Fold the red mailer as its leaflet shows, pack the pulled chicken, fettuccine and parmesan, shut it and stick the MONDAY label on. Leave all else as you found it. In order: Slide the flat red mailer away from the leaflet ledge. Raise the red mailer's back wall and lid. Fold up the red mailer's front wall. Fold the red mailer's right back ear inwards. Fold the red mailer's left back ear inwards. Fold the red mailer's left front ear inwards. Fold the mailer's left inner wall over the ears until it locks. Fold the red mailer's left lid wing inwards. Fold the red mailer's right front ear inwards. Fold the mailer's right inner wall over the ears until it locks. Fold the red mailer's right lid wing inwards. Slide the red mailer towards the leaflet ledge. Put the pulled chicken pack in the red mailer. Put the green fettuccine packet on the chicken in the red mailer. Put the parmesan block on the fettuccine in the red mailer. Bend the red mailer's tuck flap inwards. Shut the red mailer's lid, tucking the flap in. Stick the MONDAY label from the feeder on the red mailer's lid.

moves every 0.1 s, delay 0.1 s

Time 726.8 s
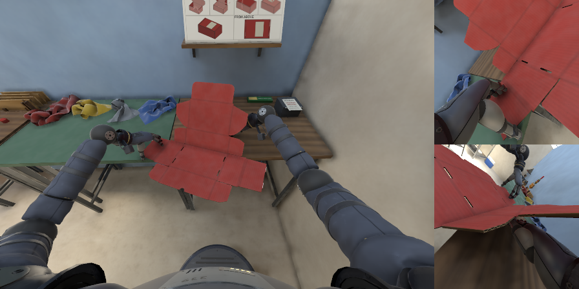C549 R515633383481597514402480506029t560603574i526640602m504654602r482645598l460623585e570599304 L421638361502600505440505420092t515506625i521399626m504398625r487400622l473403606e384606266 E501549

R503485533492515507500t498501500
R506493532496521507500t501500500 Lm501497501
R509498527499521505500t498501500i500503496 Lt499500500
R509498522500517503500t499500500 L501518499
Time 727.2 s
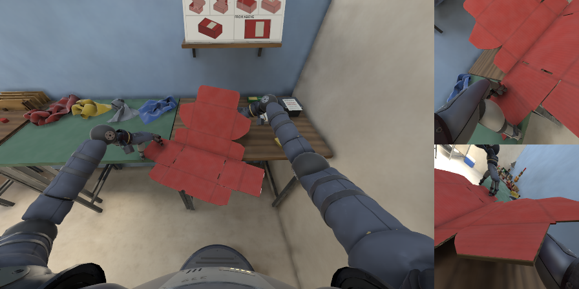C549 R517628393475596512409472530029t559603574i527640601m504654602r482645598l460623585e567594308 L421638361502600505440505420092t515506625i521399626m504399625r487400622l473403606e385606266 E501549

R506500514500510501500t497501501 L503508498495503502500
R502502507 L507496496495505503500t499501500
L518489492497512503500
L529486487501519504500m502501501
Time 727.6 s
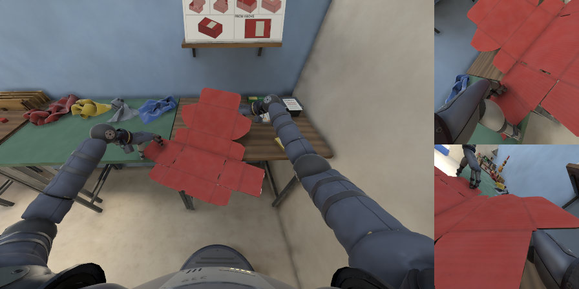C549 R520627397475596514413471541028t556604574i526640601m504654602r482645598l460623585e568594306 L423636358500600502436501423094t514507625i521399626m504395626r487400622l473403606e385605267 E501549

L536486484503523504500t501500500m500503500
L537489485503524504500m499503499
L541495493504524503500
L546502502504524502500m500501499
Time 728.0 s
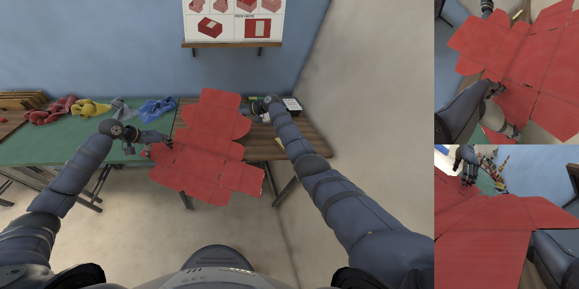C549 R519627397475596515413471540028t556604574i526640601m504654602r482645598l460623585e568594307 L437631353495600507414499448093t515507625i521399626m504399626r487400622l473403606e387605272 E501549

L547506508504523502500
L543507511504522501500
L530506515504519500500
L515506520503516500500
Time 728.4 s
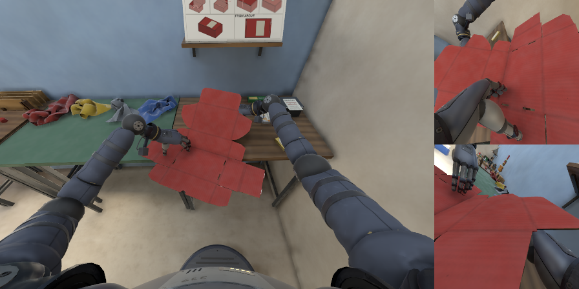C549 R519627397475596515413471540028t556604574i526640601m504654602r482645598l460623585e568594306 L456633356497599515402500480092t515507625i521399626m504399625r487400622l473403606e398606283 E501549

L505507519501512500500
L502508514500509499500
L501509508
L500512503r500499500
